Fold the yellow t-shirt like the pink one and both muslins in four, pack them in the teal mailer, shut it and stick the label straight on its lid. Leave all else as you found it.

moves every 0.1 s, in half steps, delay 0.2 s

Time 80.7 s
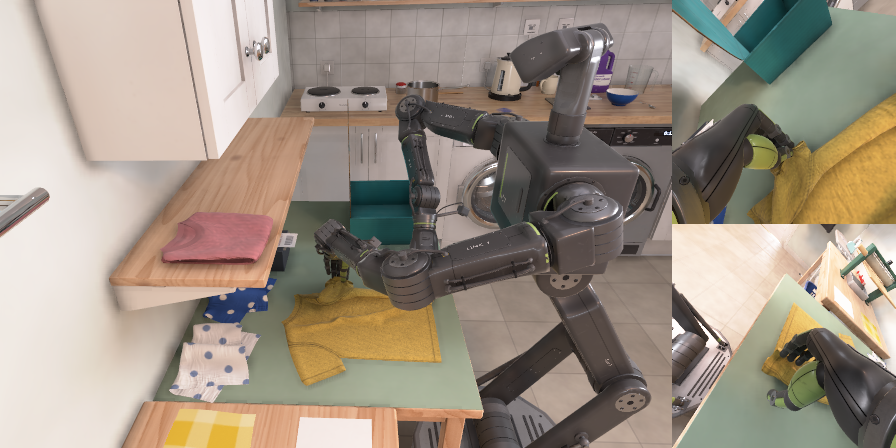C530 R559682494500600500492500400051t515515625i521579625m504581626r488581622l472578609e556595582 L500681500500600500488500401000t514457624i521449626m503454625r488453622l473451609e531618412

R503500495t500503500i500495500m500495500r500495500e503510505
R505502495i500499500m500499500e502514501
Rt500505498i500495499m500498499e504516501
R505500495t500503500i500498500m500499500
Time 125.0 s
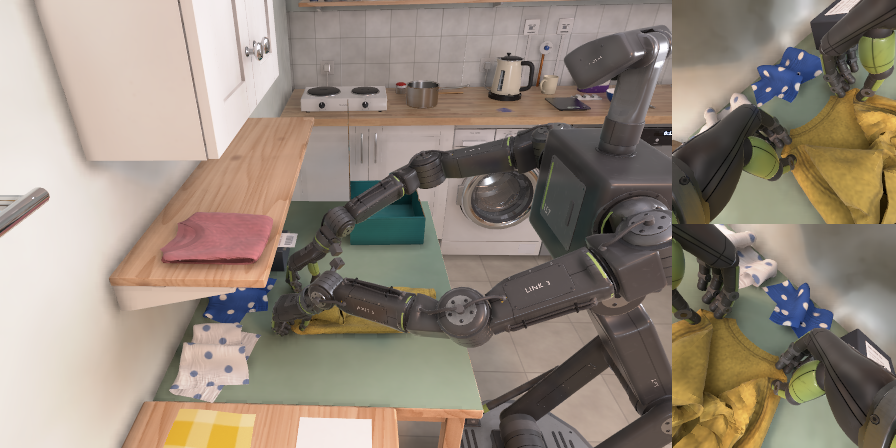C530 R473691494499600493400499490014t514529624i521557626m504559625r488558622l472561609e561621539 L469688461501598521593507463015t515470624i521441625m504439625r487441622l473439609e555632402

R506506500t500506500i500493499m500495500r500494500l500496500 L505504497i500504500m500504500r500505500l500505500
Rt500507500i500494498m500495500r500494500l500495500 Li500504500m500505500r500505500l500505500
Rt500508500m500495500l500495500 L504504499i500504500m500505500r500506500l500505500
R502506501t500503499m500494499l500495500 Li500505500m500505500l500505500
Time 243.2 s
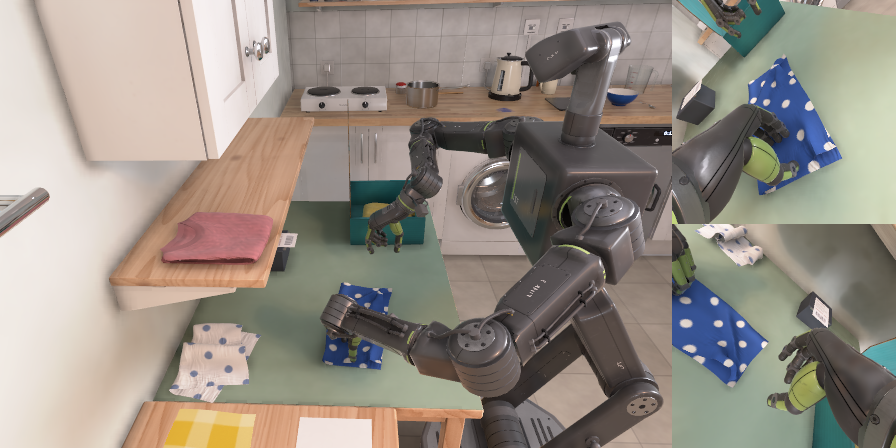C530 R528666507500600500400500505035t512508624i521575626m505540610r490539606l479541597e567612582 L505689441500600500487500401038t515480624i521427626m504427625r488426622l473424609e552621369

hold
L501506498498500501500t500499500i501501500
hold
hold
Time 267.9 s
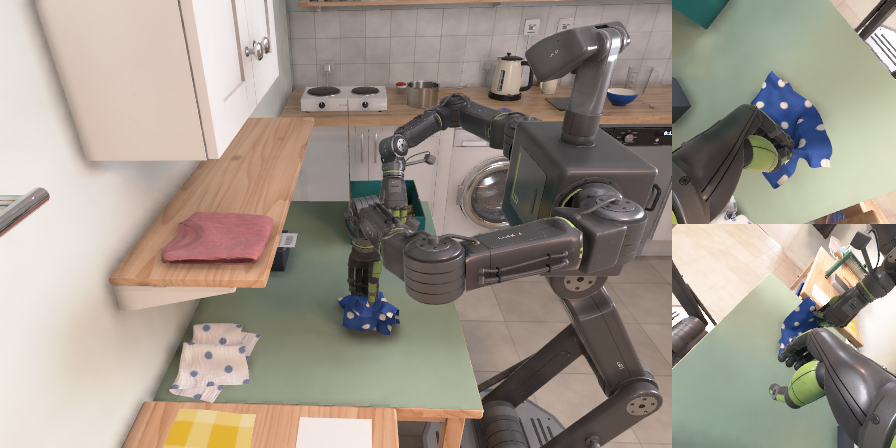C530 R540658521501600500496500400036t515522624i521572626m504572625r488572621l473574609e591598597 L516665455498582442497442418000t513459624i522448626m501449626r488453621l473451609e536598392

L501530475484500500500
L501530475484500500500
L501530475484502500500
L501530473484502502500
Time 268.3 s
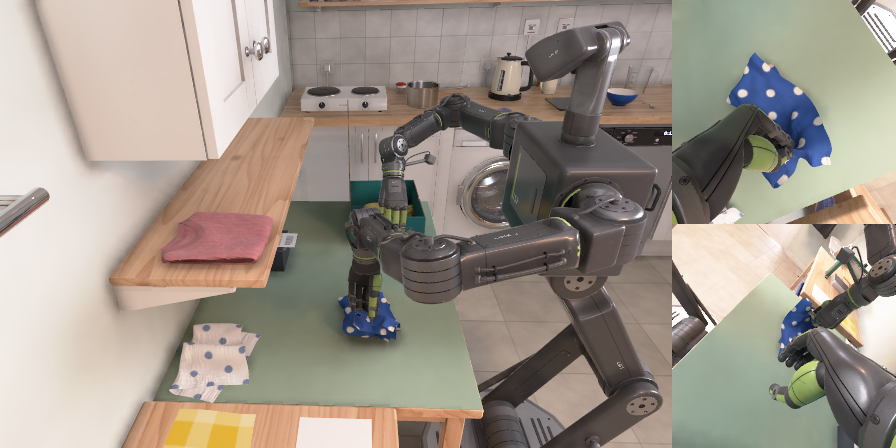C530 R540658521501600500496500400036t515522624i521572626m504572625r488572621l473574609e591598597 L516672449498573432497432427000t513458624i522448626m501449626r488453621l473451609e536601395

L501530475484500502500e498508515
L501528475486500502500e498510515
L502516485492500500500e500506506
hold
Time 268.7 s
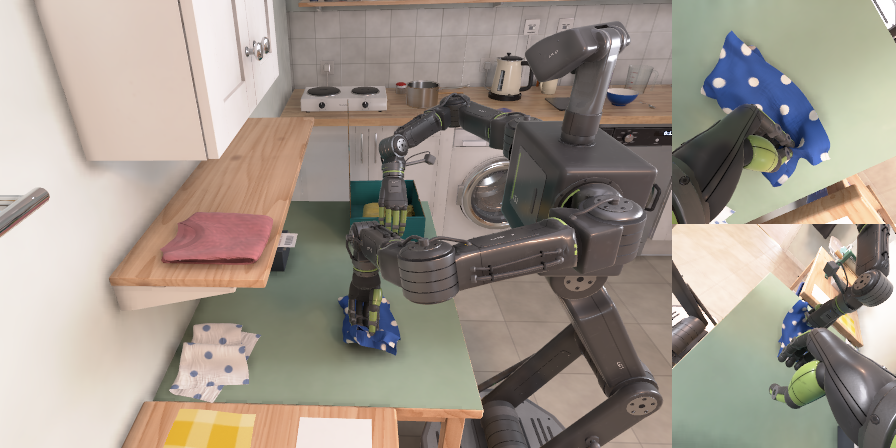C530 R540658521501600500496500400036t515522624i521572626m504572625r488572621l473574609e591598597 L516679443497564423498423436000t513458624i522448626m501449626r488453621l473451609e535603398

L501498498
hold
hold
hold
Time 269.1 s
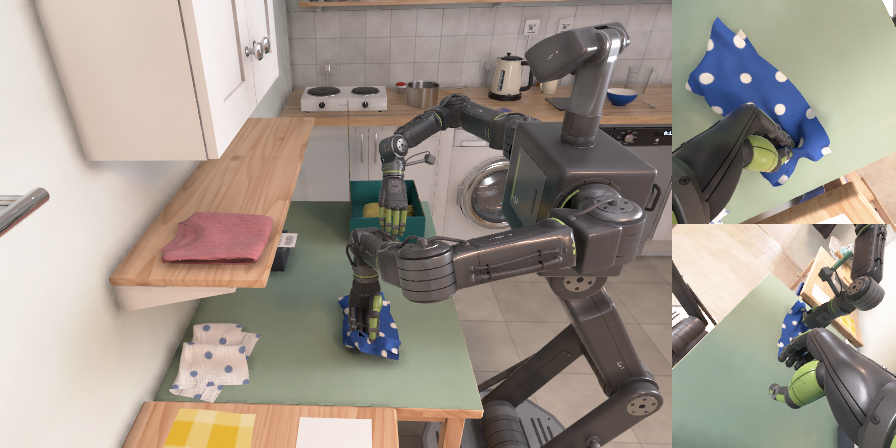C530 R540658521501600500496500400036t515522624i521572626m504572625r488572621l473574609e591598597 L516681441497561421498421439000t513458624i522448626m501449626r488453621l473451609e535604399

R498502494500512500500 L503500497508500500500
R497504490500526500500 L502500493516500500500
R496504486501530502500 L502502491518500499500
R496506486501530502500 L502502491518500499500
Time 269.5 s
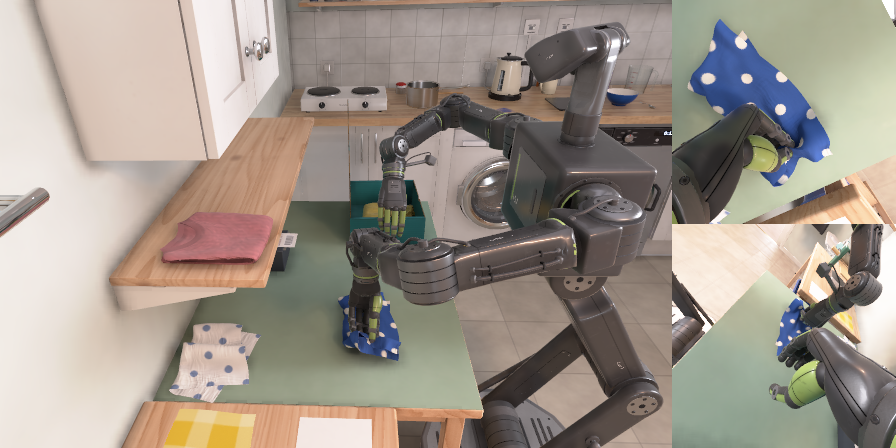C530 R540658520501600500490500400036t515522624i521572626m504572625r488572621l473574609e591598597 L516681441497564424497423436000t513458624i522448626m501449626r488453621l473451609e535604397

R497506488500532500500 L502502493518500499500
R495506489500532500500 L500502494518500499500
R495506489500530500500 L502502493518500499500
R497506488500530500500 L502502491518498499500
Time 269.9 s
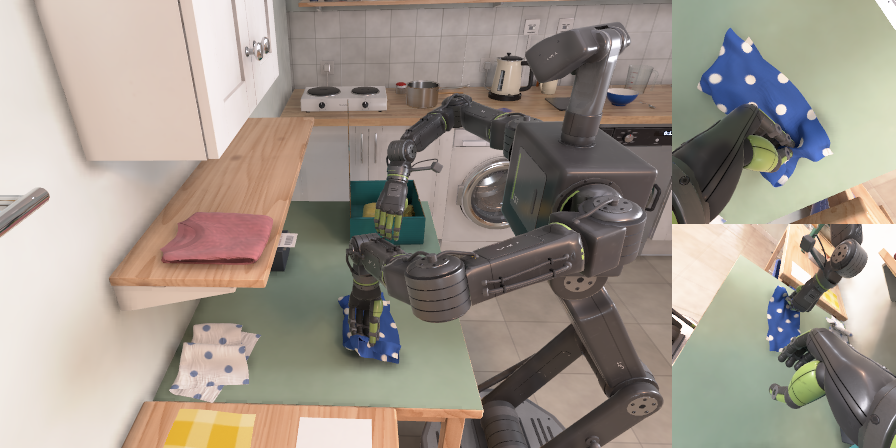C530 R539660518500600500467500406036t515522624i521572626m504572625r488572621l473574609e592598598 L516683440497574433497433426000t513458624i522448626m501449626r488453621l473451609e537605389

R496506486501532502500 L502502491518498499500
R496506486501532502500 L502502493520500499500
R494504487500530500500 L502502491520500499500
R495504489500530500500 L502502491518500499500
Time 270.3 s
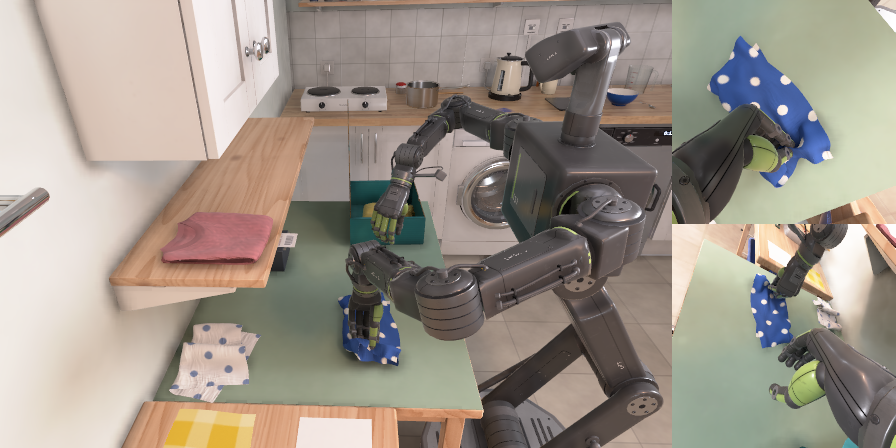C530 R537662516500600500446500416036t515522624i521572626m504572625r488572621l473574609e592599598 L516684440498583444497444417000t513458624i522448626m501449626r488453621l473451609e541606382

R496506485500532500500 L502502493519500501500
R494510485500532500500 L502502493521500501500
R493510483500530500500 L502502493522500498500
R493508483500530500500 L500502494522500498500
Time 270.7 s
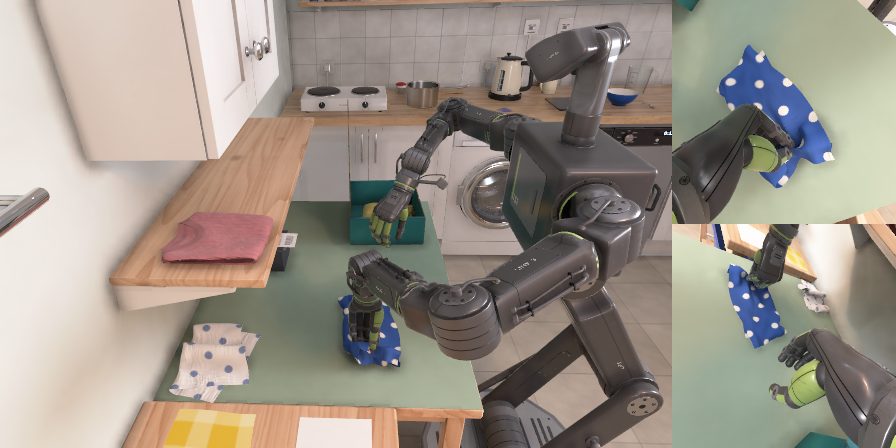C530 R536663513500600500428500430036t515522624i521572626m504572625r488572621l473574609e589601597 L516685439498590457497457410000t513458624i522448626m501449626r488453621l473451609e545608374

R493508483500532500500e467512484 L500502494523500500500e521506471
R493510483500532500500e464514481 L502502491521498501500
R493510483501530502500e466520480 L502502493520498499500
R493510483501532502500e466524480 L502504493522500498500
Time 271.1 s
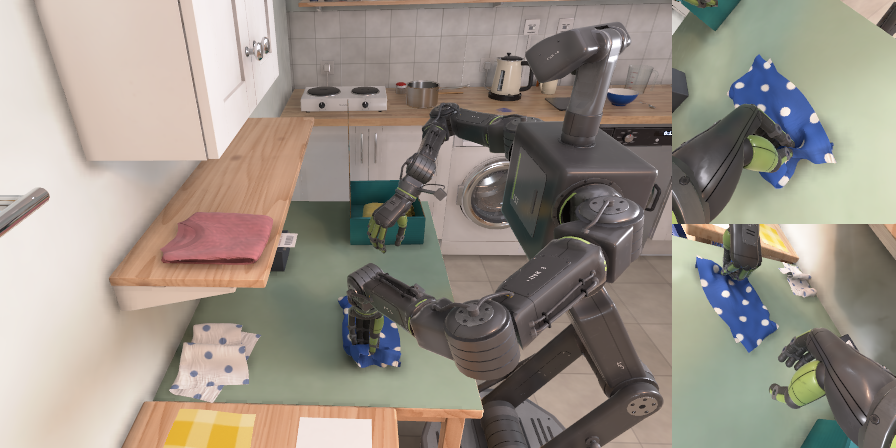C530 R534666510500600500414500449036t515522624i521572626m504572625r488572621l473574609e583604594 L516685438499596473496473404000t513459624i522448626m501449626r488453621l473451609e549611368

R493508483500532500500e462522475 L502504493523500500500
R495510483500530500500e462520473 L502504493522500498500
R496510485500530500500 L502502493520500499500
R494508487500528500500 L502502493518500499500
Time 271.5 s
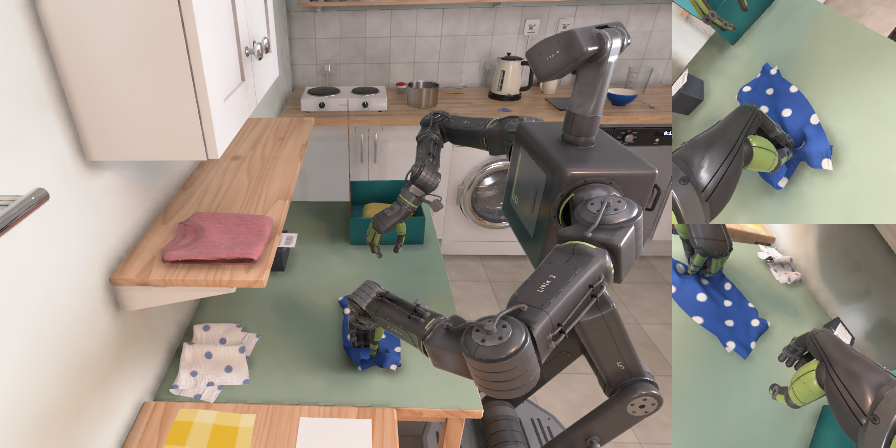C530 R532668506500600500405500470036t515522624i521572626m504572625r488572621l473574609e576609589 L516687437500599489497489401000t513459624i522449626m501449626r488453621l473451609e554613362

R497504490500518500500 L503502495513500501500
hold
L502500501
hold
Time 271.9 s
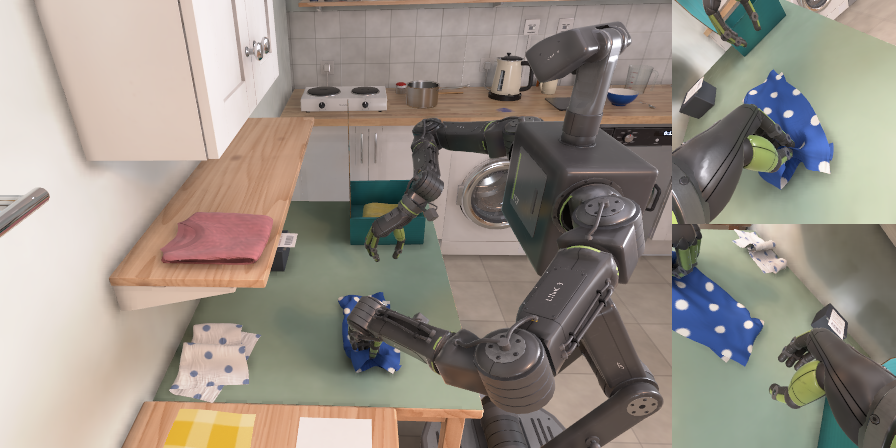C530 R531670504500600500401500486036t515522624i521572626m504572625r488572621l473574609e569613584 L516687437500600500497500400000t513459624i522449626m501449626r488453621l473451609e559616359

hold
hold
hold
hold
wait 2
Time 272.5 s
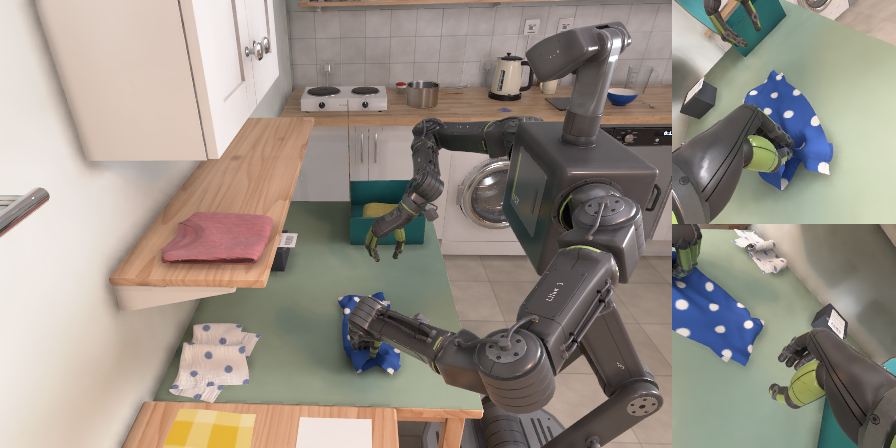C530 R531670504500600500401500486036t515522624i521572626m504572625r488572621l473574609e569613583 L516687437500600500497500400000t513459624i522449626m501449626r488453621l473451609e559616359

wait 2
L501500498t506468483i497521490m503509495r500498501l499498500
L501500496t504487494i498505497m503498498r499488501l498491501
L502500493t502511500i499486500m501485500r499479501l499479501
L502500493t502521501i500481499m501486499r500479500l500478500
L503498495t502524502i500480499m501485500r501487499l501486499
L503498495t500513501i500490500m501491500r501494499l501493499
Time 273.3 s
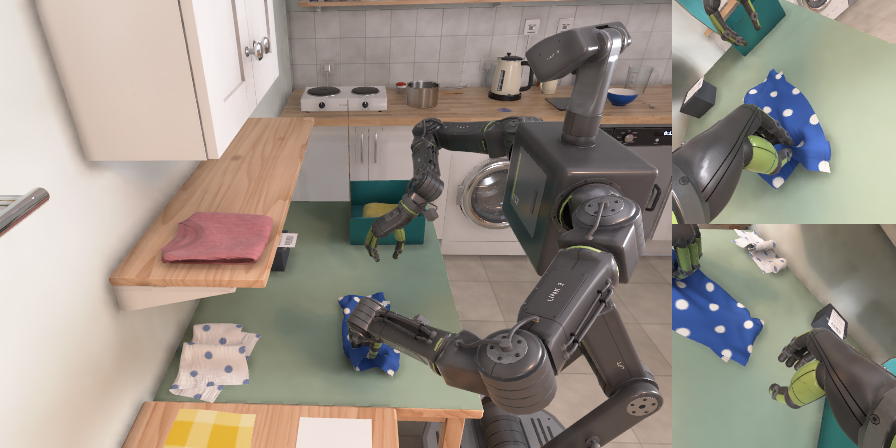C530 R531670504500600500401500486036t515522624i521572626m504572625r488572621l473574609e569613583 L516687436500600500497500400006t514462623i521441626m503440625r487437622l471436610e559616358

L502498493t500503500
L500498494i500501500
L500498494
L502498493
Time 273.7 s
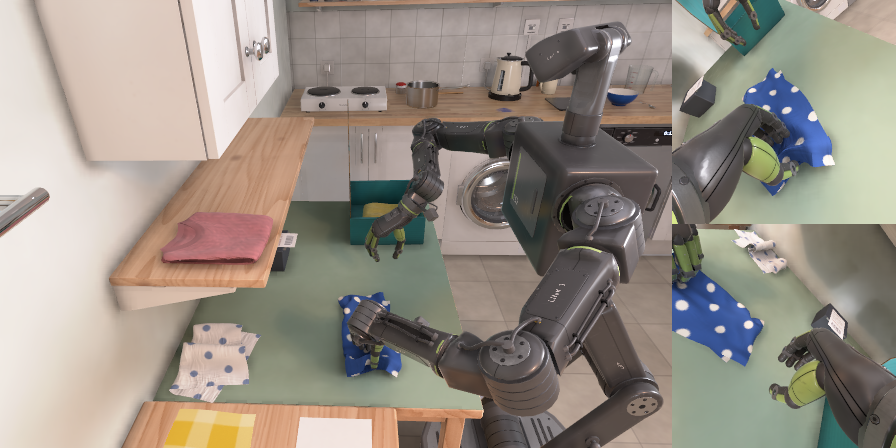C530 R531670504500600500401500486036t515522624i521572626m504572625r488572621l473574609e569613583 L516687434500600500497500400037t515479624i521427626m504428625r488428621l472426609e560616358

L502500493
L502500493
L501500496
L501500498
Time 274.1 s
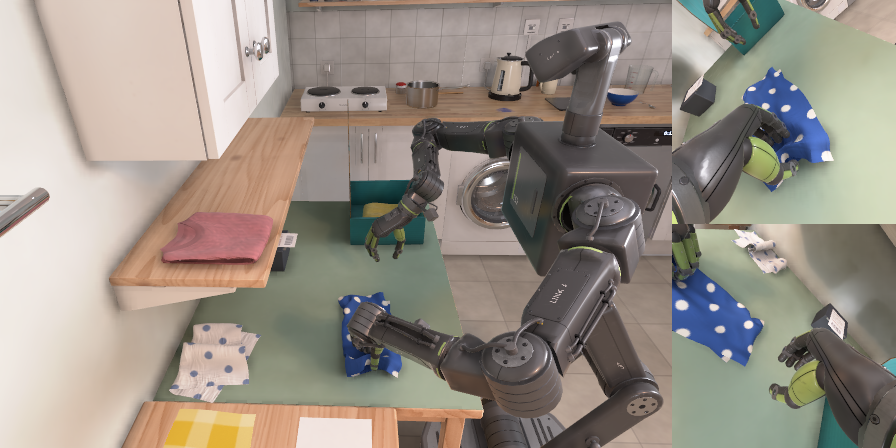C530 R531670504500600500401500486036t515522624i521572626m504572625r488572621l473574609e569613583 L516688433500600500497500400036t515479624i521428625m504428625r488428621l472425609e560616357

hold
hold
hold
L502480499500498500500
L502464499500494500500
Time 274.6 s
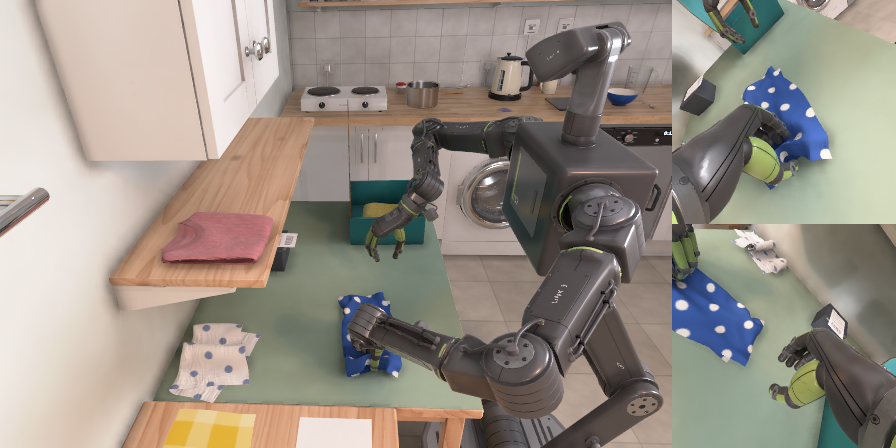C530 R531670504500600500401500486036t515522624i521572626m504572625r488572621l473574609e569613583 L516688433500600500497500400036t515479624i521428625m504428625r488428621l472425609e561616357

L504466499500484500500
L506478498500472500500
L505484497500466500500
L505486497500464500500
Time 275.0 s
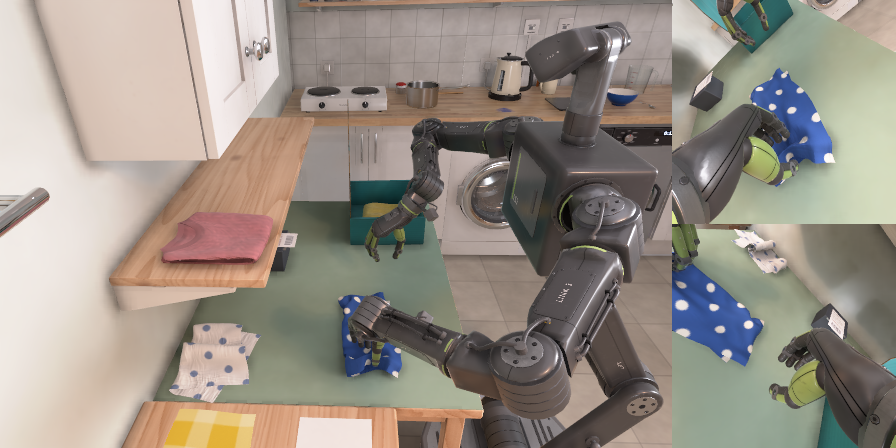C530 R531670504500600500401500486036t515522624i521572626m504572625r488572621l473574609e569613583 L516682432500600500505500400036t515479624i521428625m504428625r488428621l472425609e562614355

L505486497500464500500
L505484497500464500500
L505484497500464500500e511486489
L508488498500464500500e510490491
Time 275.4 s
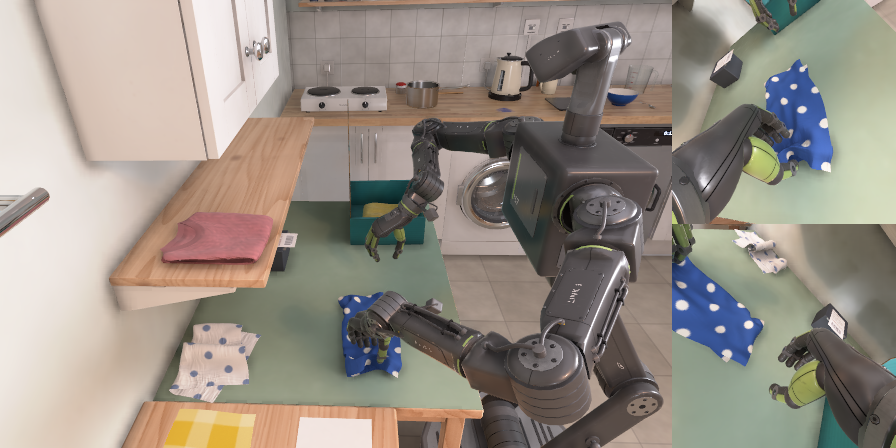C530 R531670504500600500401500486036t515522624i521572626m504572625r488572621l473574609e569613583 L517680431500600500531500405036t515479624i521428625m504428625r488428621l472425609e566611351

L508490500500464500500e510494491
L509494502500466500500
L506496500500466500500
L508496500500464500500
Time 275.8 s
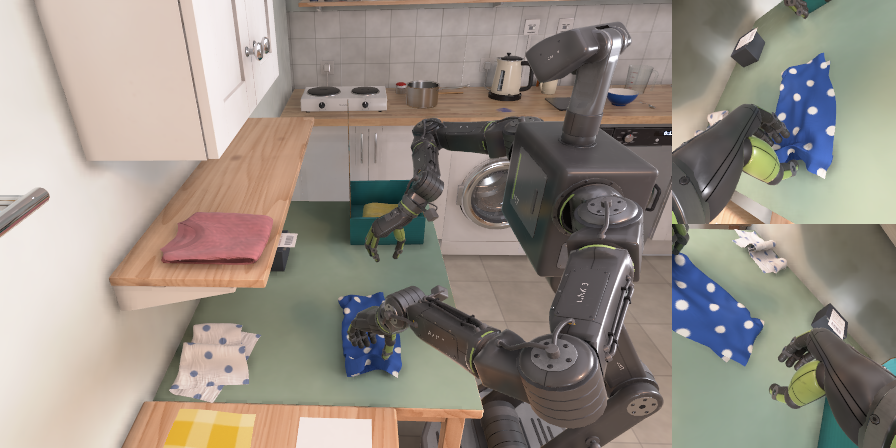C530 R531670504500600500401500486036t515522624i521572626m504572625r488572621l473574609e569613583 L518677431500600500555500417036t515479624i521428625m504428625r488428621l472425609e569609348

L508494500500464500500
L508496500500464500500
L507496502500464500500
L507496502500464500500
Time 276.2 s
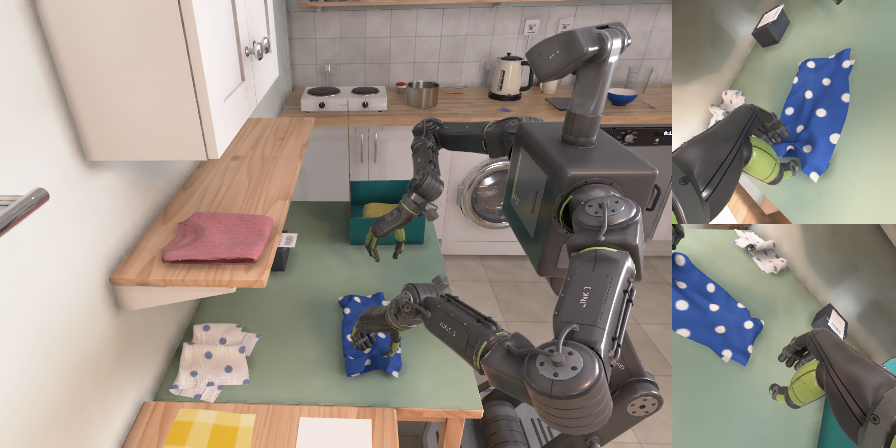C530 R531670504500600500401500486036t515522624i521572626m504572625r488572621l473574609e569613583 L519677431500600500575500434036t515479624i521428625m504428625r488428621l472425609e571611348

L506496500500464500500
L506496500500468500500
L506496500498480501500
hold
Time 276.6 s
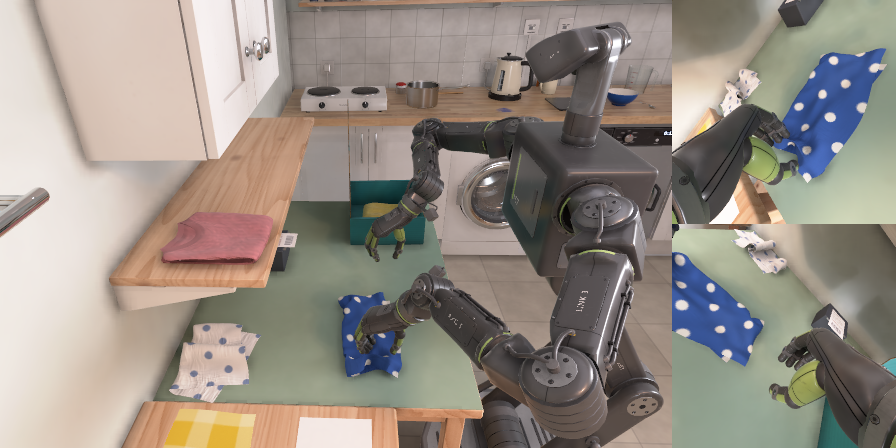C530 R531670504500600500401500486036t515522624i521572626m504572625r488572621l473574609e569613583 L520677431500600501590500457036t515479624i521428625m504428625r488428621l472425609e570615349

hold
hold
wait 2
L501498504
hold
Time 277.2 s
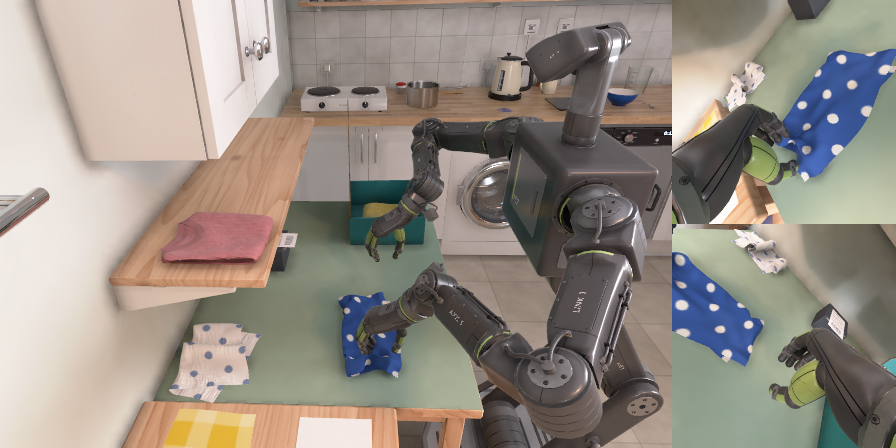C530 R531670504500600500401500486036t515522624i521572626m504572625r488572621l473574609e569613583 L521676431500600500592500462036t515479624i521428625m504428625r488428621l472425609e570616350

hold
hold
R497510488500488500500i500499500 L507502496501490502500t500501500i500499500m500499500r500499500l500499500
R490522478500474500500 L512508491501480502500
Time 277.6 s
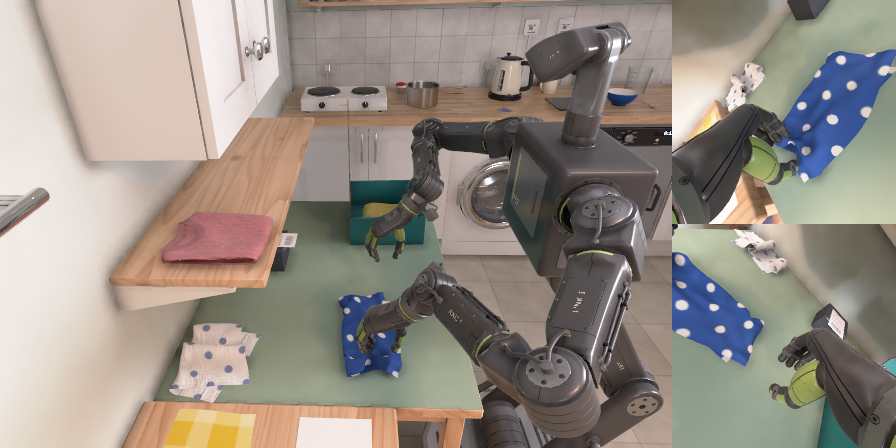C530 R531670504500600500401500486036t515522624i521572626m504572625r488572621l473574609e569613583 L521676431500600500592500462036t515479624i521428625m504428625r488428621l472425609e569616350

R488526472500468500500 L513510488500478500500
R488524472498468501500 L511508489500478500500
R490524472498468501500 L513510488500476500500
R488524472501468502500 L513510488500476500500
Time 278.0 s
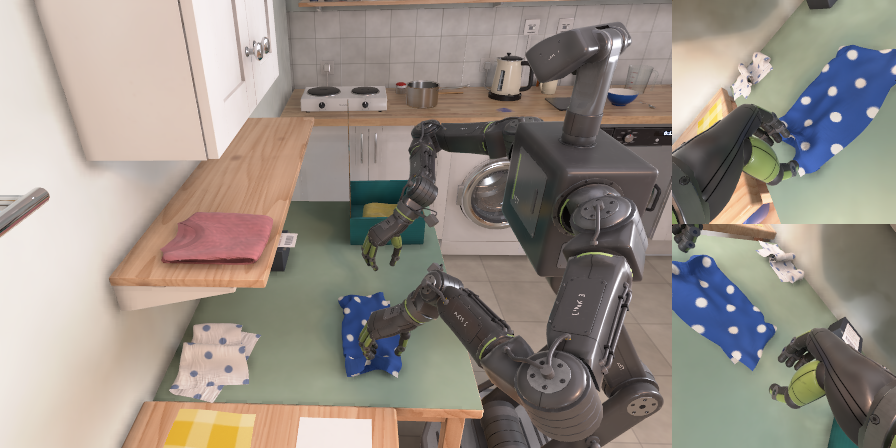C530 R529675499500600500405500468035t515522624i521571626m504572625r488572621l473574609e568614582 L522678429500600500597500474037t515479624i521427625m504427625r488427621l472425609e570618350

R488526472501468502500 L512512491500476500500e498512507
R486528471500468500500 L512516491498476501500e494512510
R485530469498468501500 L512518491498474501500
R486528471498470501500 L510518491500474500500
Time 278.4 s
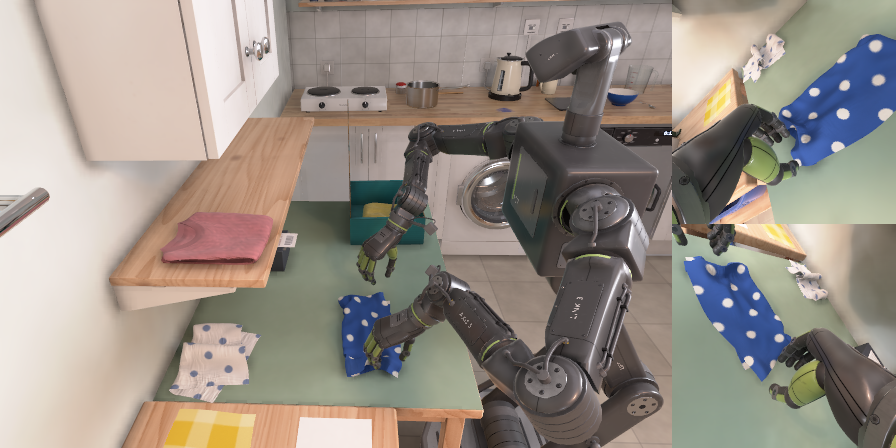C530 R526681493500600500416500446035t515522624i521571626m504572625r488572621l473574609e566615580 L525681427500600501600500493037t515479624i521427625m504427625r488427621l472424609e571621351

R493516483500482500500 L507510494500484500500
R498502494
hold
hold
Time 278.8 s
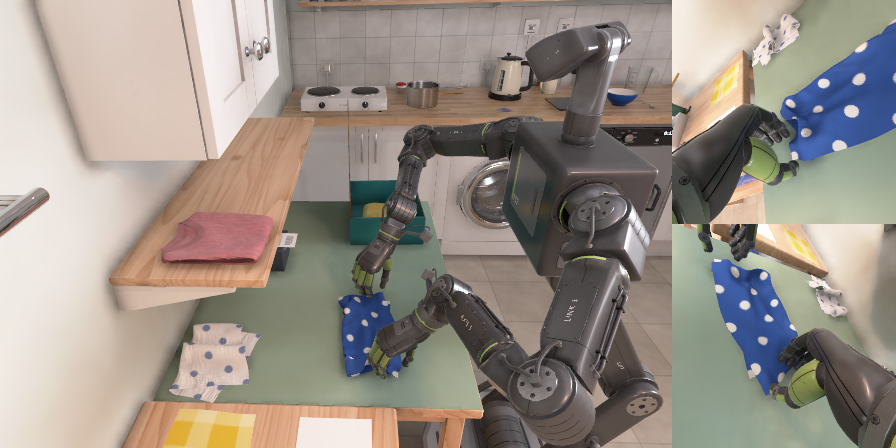C530 R523686488500600500427500432035t515522624i521571626m504572625r488572621l473574609e562615576 L526684425500600500600500507037t515479624i521427625m504427625r488427621l472424609e571625353

L502498501
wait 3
R502498501e498496501
R503500503e498494501
hold
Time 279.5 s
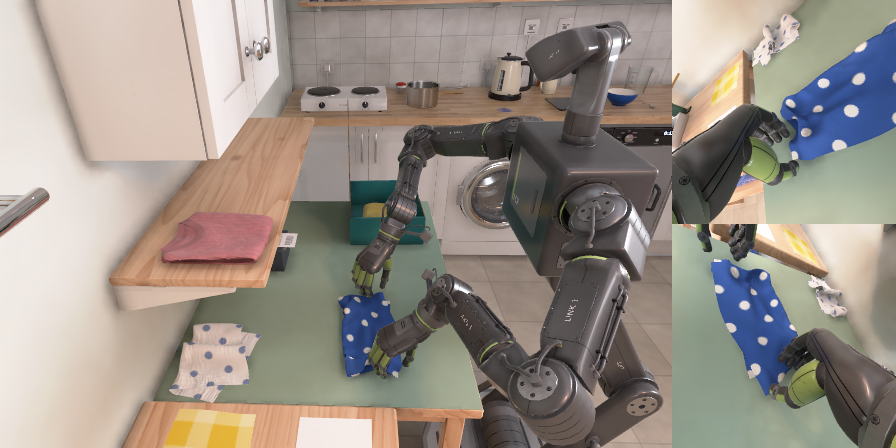C530 R523686488500600500426500432035t515522624i521571626m504572625r488572621l473574609e562616576 L526684425500600500600500507037t515479624i521427625m504427625r488427621l472424609e570625353

hold
R502498499
hold
R502502499 L502502501
R502508499 L501510502
R501514498500498500500 L501516502
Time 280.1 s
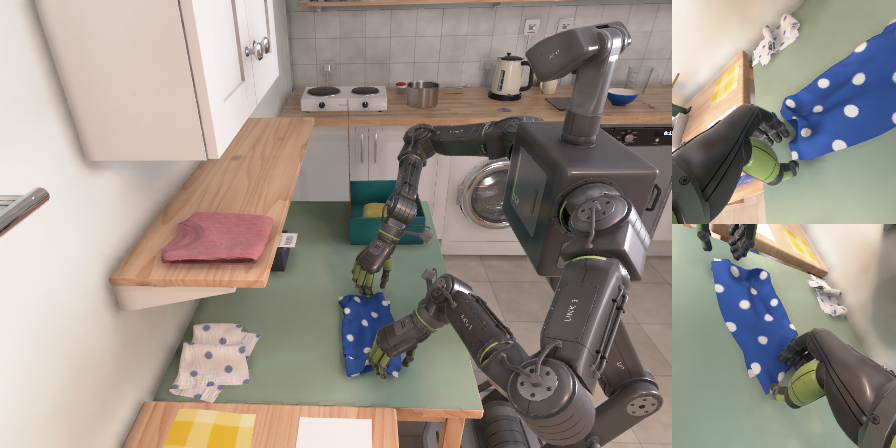C530 R524686488500600500426500432035t515522624i521571626m504572625r488572621l473574609e562615576 L526684425500600500600500507037t515479624i521427625m504427625r488427621l472424609e570625353

R499514498 L501516502
R499510498 L501512502
hold
hold
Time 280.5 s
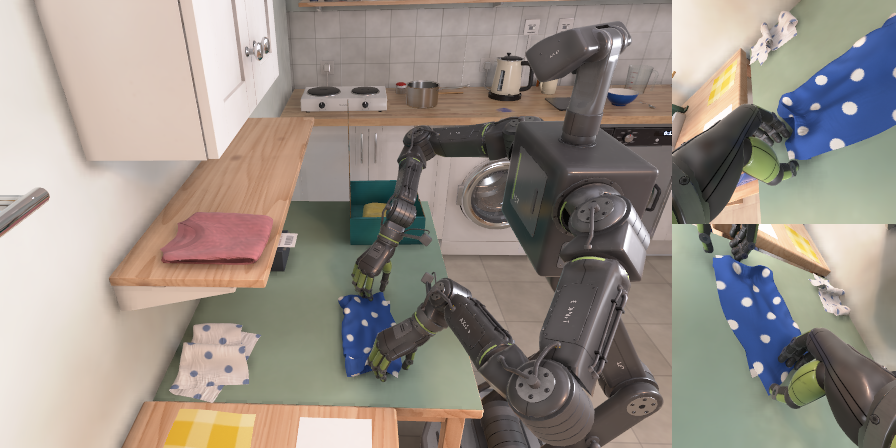C530 R523689488500600500427500432035t515522624i521571626m504572625r488572621l473574609e562616575 L526688426500600500600500507037t515479624i521427625m504427625r488427621l472424609e571626353

L502498501
hold
R502500501 L502500501
R502504501 L502502499
R502506501 L502504499
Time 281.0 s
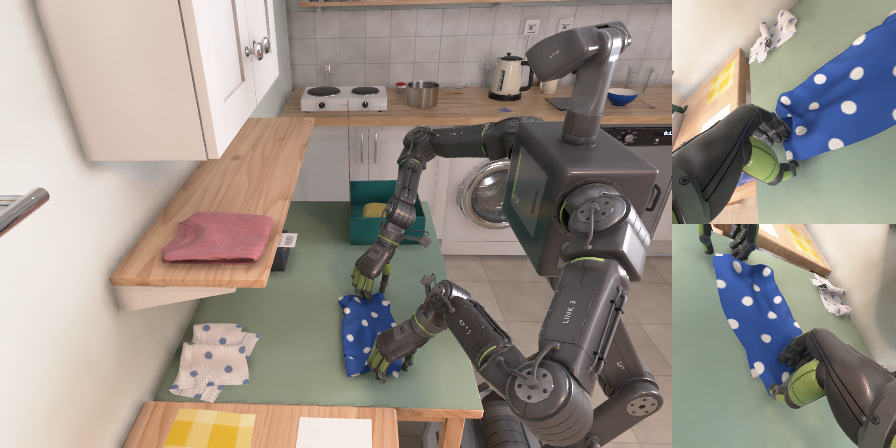C530 R523689488500600500427500432035t515522624i521571626m504572625r488572621l473574609e562617575 L526688426500600500600500507037t515479624i521427625m504427625r488427621l472424609e571627354

R502504499 L502506499
R502504499 L502506501
R502504499 L502506499
R502506499 L502506499
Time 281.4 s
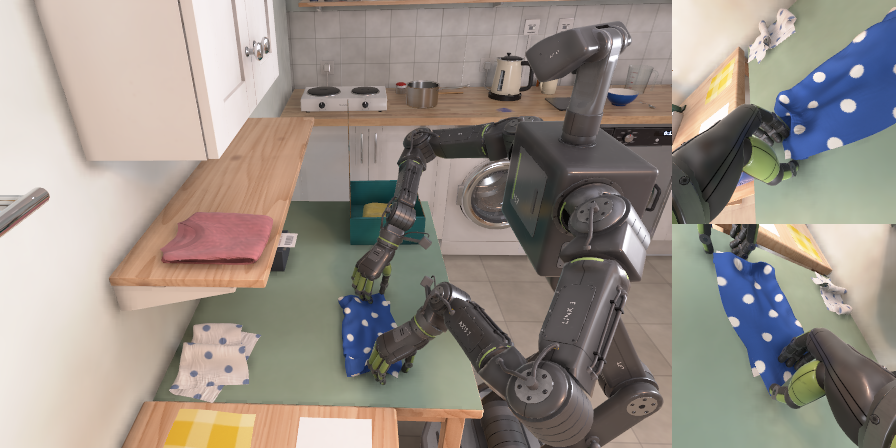C530 R523691488500600500427500432035t515522624i521571626m504572625r488572621l473574609e562618575 L526690426500600500600500507037t515479624i521427625m504427625r488427621l472424609e571627354

R502506501 L502508499
R502506501t500501500 L502506499
hold
hold
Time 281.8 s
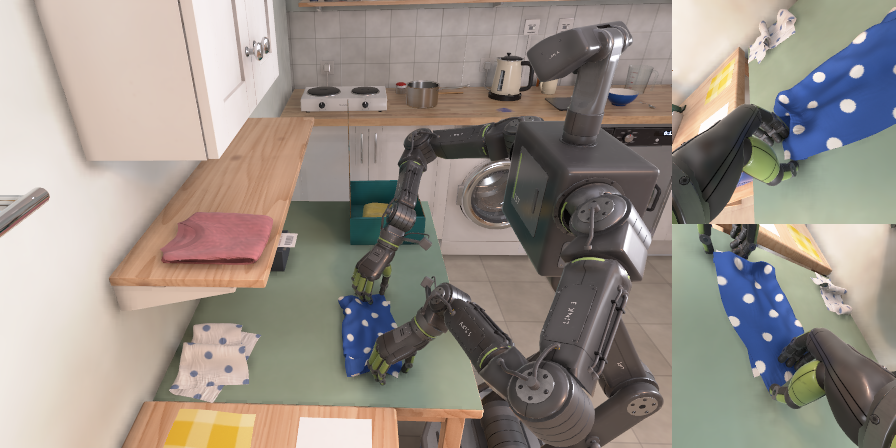C530 R523691488500600500427499432035t515521624i521571626m504572625r488572621l473574609e562618575 L526690426499600500600501507037t515480624i521427625m504427625r488427621l472424609e571628354

hold
Rt500505500i500495500m500495500r500496500l500495500 Lt500495500i500504500m500505500r500505500l500505500
R500506500 L502504499
R499506498t500505500i500494500m500495500r500496500l500495500 Li500504500m500505500r500505500l500505500
R499504498t500505500i500494500m500495500r500496500l500495500 Lt500495500i500505500m500505500r500505500l500505500
R500504500t500505500i500494500m500495500r500496500l500495500 Lt500495500m500505500r500505500l500505500
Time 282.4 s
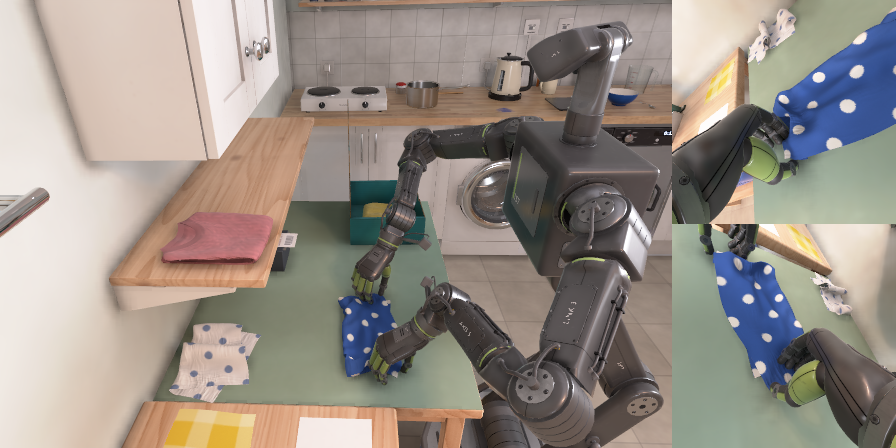C530 R523691487500600499427499432028t515524625i521567626m504567625r488569621l473570609e562618574 L526690426500600501600500507032t515478624i521429625m504432625r488431621l472429609e571628354

R500506500t500505500i500494500m500495500r500496500l500495500 Lt500495500i500505500m500505500r500505500l500505500
R499506498t500505500i500494500m500495500r500496500l500495500 Lt500494500i500506500m500505500r500505500l500506500
R499506498t500505500i500493500m500495500r500496500l500495500 Lt500494500i500505500m500505500r500505500l500506500
R500506500t500505500i500493500m500495500r500496500l500495500 Lt501493500i500506500m500505500r500505500l500506500
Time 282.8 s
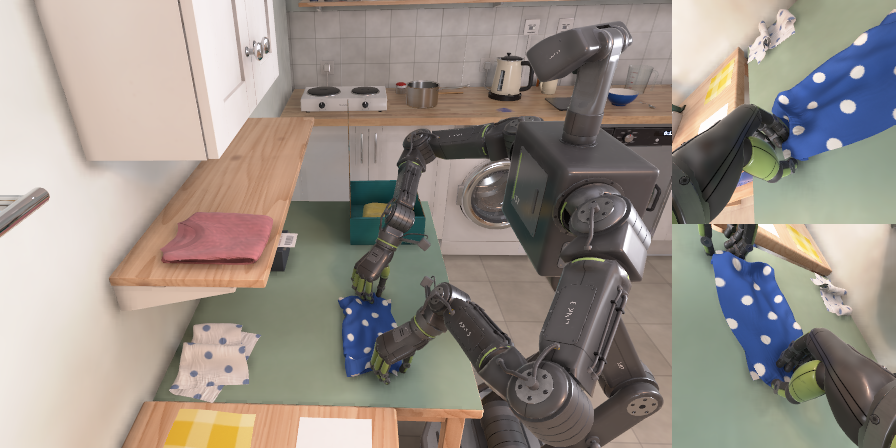C530 R522691487500600499427499432017t515530625i521561626m504561625r488564621l473564609e561618574 L526690426500600501600500507025t515475625i521433626m504438625r488437622l472435609e571628354

R500506500t500505500i500493500m500495500r500496500l500495500 Lt501492499i500506500m500505500r500505500l500506500
R500506500t500506500i500492499m500495500r500496500l500495500 Lt501491499i500506500m500505500r500505500l500506500
R500506500t500506500i500492498m500495500r500496500l500495500 L499504498t501490499i500506500m500505500r500505500l500506500
Rt500506500m500495500r500496500l500495500 Li500507500m500505500r500505500l500506500
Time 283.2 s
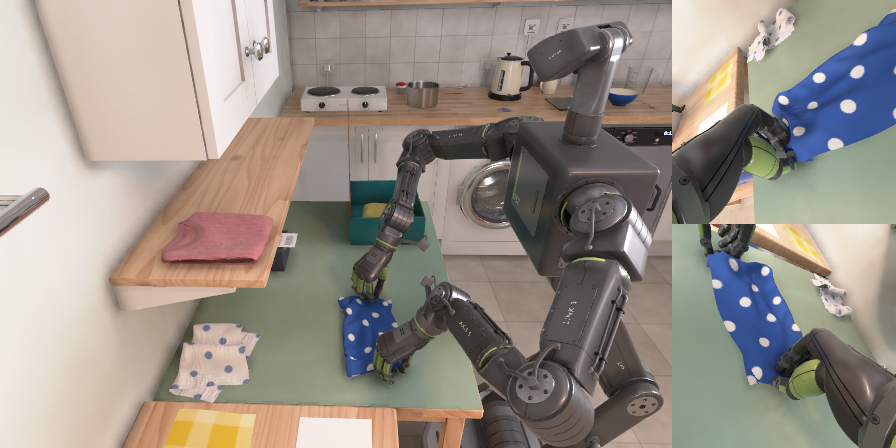C530 R521691486499600499427499432004t515536625i521554626m504555625r488559621l472557609e560618573 L526690426500600501600500507014t515471625i521440626m504444625r488444622l472443609e571627354

R502506499t500502499m500495500r500496500l500495500 Lt500495500i500507499m500505500r500505500l500505500
Rt501511497i500495498m500498499r500491500l500496500 L506506498t499495500i500508499m500505500r500505500
R502504501t503526490i499487495m500495497 Lt499495500i500507498m500504500
Rt505539481i497480491m501492495 Lt500494500
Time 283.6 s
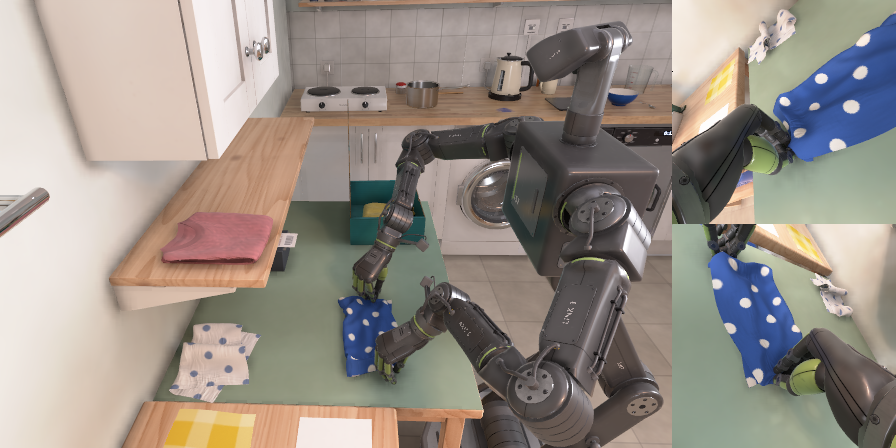C530 R521691486500600500427500432000t514537625i521549625m504549626r488554621l472551609e560618573 L525690426499600501600501507000t515463625i521447626m504450626r488450622l472450610e571628354

Rt506541477i496478489m501490494 Li500503499
R500502500t506536479 Lt502483493i499511496m501505497
Lt504469485i498519492m501508495
Lt505460477i497525488m501511493
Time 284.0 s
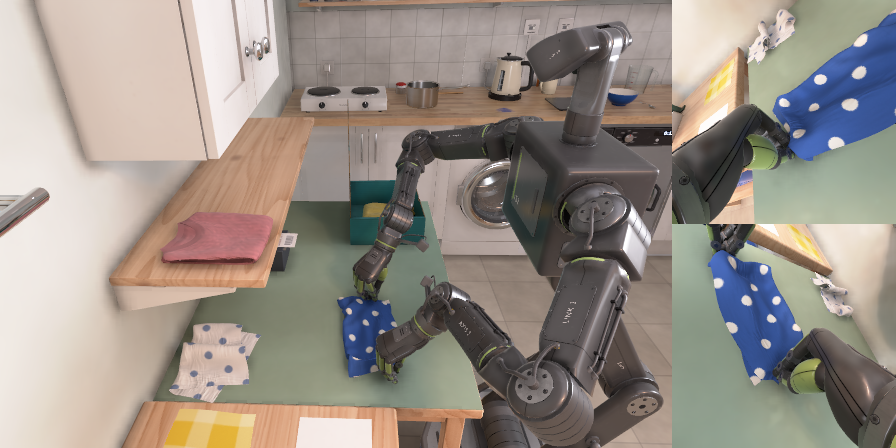C530 R521691486500600500427500432000t512545623i521544624m503550625r488547621l472549609e560618573 L526690426500600501600500507000t515460626i522447626m504453626r488453622l472451610e571628354

R502502501 Li497525488
Rt508530482 Lm501509495
R502500501 L502502499t506463478
R502488501 L500490500
